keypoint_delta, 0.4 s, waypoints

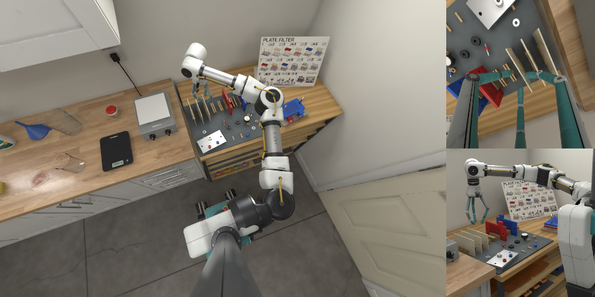R -113 818 629, 1 100 0, -77 1 64, 37, tips 0 -29 200, 15 9 199, -25 14 199. Base. Camera 974, 0 93 36, 100 0 0

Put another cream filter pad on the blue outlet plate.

R497565500496501503503501497t500500499i500500500m500500500 B500500500
